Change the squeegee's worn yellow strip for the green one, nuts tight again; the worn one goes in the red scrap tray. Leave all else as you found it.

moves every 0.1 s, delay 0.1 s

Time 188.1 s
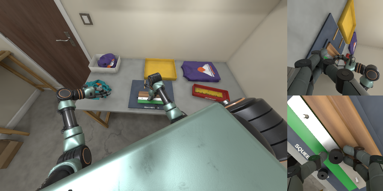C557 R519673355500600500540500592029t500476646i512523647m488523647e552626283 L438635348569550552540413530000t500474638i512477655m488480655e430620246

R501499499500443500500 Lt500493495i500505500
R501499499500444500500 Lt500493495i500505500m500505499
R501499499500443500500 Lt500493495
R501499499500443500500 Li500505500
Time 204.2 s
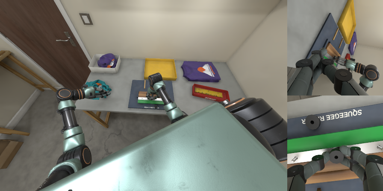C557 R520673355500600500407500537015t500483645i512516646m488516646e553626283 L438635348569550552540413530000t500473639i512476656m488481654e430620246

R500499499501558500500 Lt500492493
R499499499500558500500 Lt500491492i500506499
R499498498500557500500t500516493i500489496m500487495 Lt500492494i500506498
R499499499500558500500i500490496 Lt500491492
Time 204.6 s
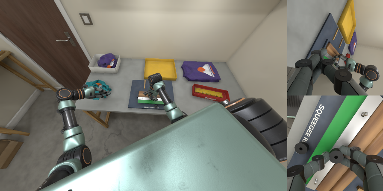C557 R519673354500600500457500590015t500483645i512516646m488516646e553626283 L438635348569550552540413530000t500473639i512476656m488480654e430620246

R499499499500557500500 Lt500492494
R499498499500557500500 Lt500492493
R499499499500557500500 Lt500493495m500505498
R499499500500559500500 Lt500492493i500506500
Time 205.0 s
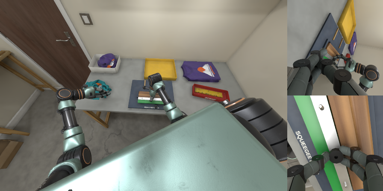C557 R519673354500600500549500587015t500483645i512516646m488516646e552626283 L438635348569550552540413530000t500472638i512476655m488480654e430620246

R499499500500558500500 Lt500493495
R500499500501557500500 Li500506500m500505499
R500499500501558500500 Lt500492494m500505499
R500499500500557500500t500517492i500489496m500486494 Lt500493494
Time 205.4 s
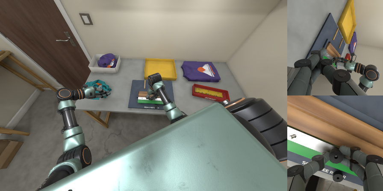C557 R519673355500600500598500520015t500483645i512516645m488516646e552626283 L438635348569550552540413530000t500472639i512475656m488480653e430620246

R500499500500557500500t500516493i500490496m500486495 Lm500505500
R500499500500558500500t500511496i500493498m500491497
R501499500500558500500t500502499i500498499m500498499 Li500507499m500505499
R501499500500552500500t500499500i500501500m500501500
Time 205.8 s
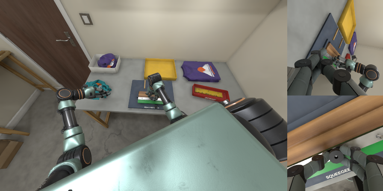C557 R519673355500600500585500448016t500483645i512516646m488516646e552626283 L438635348569550552540413530000t500472639i512475656m488480654e430620246

R501499500500532500500t500498500i500502500m500502500 Li500506498
Rt500497500i500503500m500503500 Li500506498
R500499499t500496500i500504500m500503500 Li500506498
Rt500497500 Li500506499
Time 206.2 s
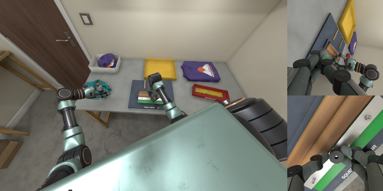C557 R519673355500600500559500419022t500480645i512519646m488520647e552626284 L438635348569550552540413530000t500472638i512476655m488480653e430620246

R500499499500494500500i500501500
R500499498500474500500t500499500i500501500m500502500 Li500506500
R500499498500454500500i500501501 Lt500493495m500506498
R500499498500444500500t500499501i500502501 Lt500494496i500507500
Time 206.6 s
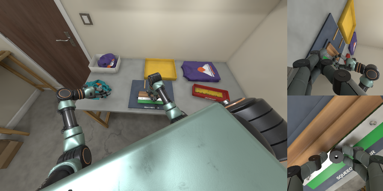C557 R519673355500600500584500446027t500477645i512521646m488522647e552626284 L438635348569550552540413530000t500472638i512476655m488480653e430620246

R500499498500443500500 Lt500493495i500507500
R500499498500443500500t500499500 Lt500494495i500507501m500505499
R500499498500443501500 Li500507500m500505500
R500499498500442501500 Li500507499
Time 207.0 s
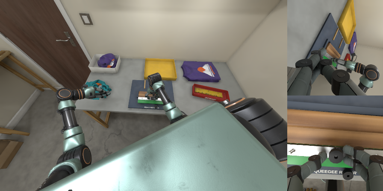C557 R519673355500600500599500517029t500476646i512523647m488523647e552626283 L438635348569550552540413530000t500472639i512474657m488481653e430620246

R501499499500443500500 Lt500494494i500507499m500505500
R501499499500442500500 Lt500493493i500507498m500505500
R501499499500442500500 Lt500492492m500505501
R501499498501443500500 Lt500491492m500505500
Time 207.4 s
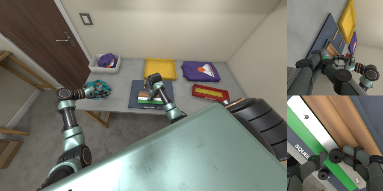C557 R519673354500600499542500591029t500476645i512523647m488523647e552626283 L438635348569550552540413530000t500473638i512476656m488480655e430620246

R501499499500443500500 Lt500492493
R501499499500444500500 Lt500490492
R502499499500443500500 Lt500492494m500505498
R502499499500442500500 Li500506500
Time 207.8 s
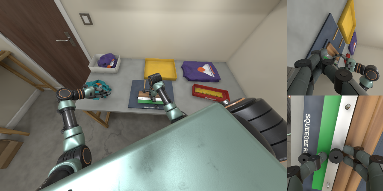C557 R519673354500600500459500591029t500476645i512523647m488523647e553626283 L438635348569550552540413530000t500473639i512477655m488480655e430620246

R501499500500443500500 Lt500491492
R501499500500443500500 Lt500492494i500506500
R501499500500443500500 Lt500491493i500506499
R500499500500442500500 Lt500493494
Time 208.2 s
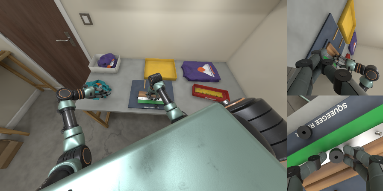C557 R520673355500600500408500540029t500476645i512523647m488523647e553626283 L438635348569550552540413530000t500473639i512476656m488481654e430620246

R500499500500442500500 Lt500492494
R500499500500443500500 Lt500493495m500505498
R500499500500443500500 Li500506498
R500499500500443500500
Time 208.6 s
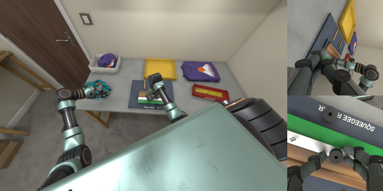C557 R520673355500600500415500447029t500476645i512523647m488523647e553626283 L438635348569550552540413530000t500472639i512476656m488481653e430620246

R500499500500442500500 Lm500505499
R499499500500442500500t500503500i500496500m500496500 Lt500494494m500505500
R499499500501442500500t500505500i500495500m500495500 Lt500494495i500507500
R499499499501445500500i500495500m500495500
